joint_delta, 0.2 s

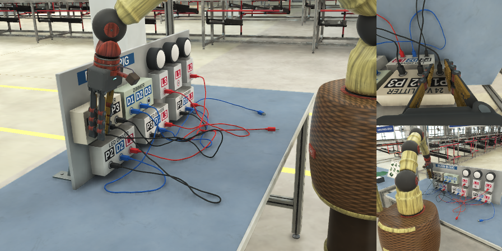R joints -11 45 14 66 -9 45 39, 810 116 172, 19 -8 -98, 38 92 0, 30. Torso joints 277. Camera 571 1162 558, 1 -94 -35, -100 1 -4

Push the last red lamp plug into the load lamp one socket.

R499497501503498498503500
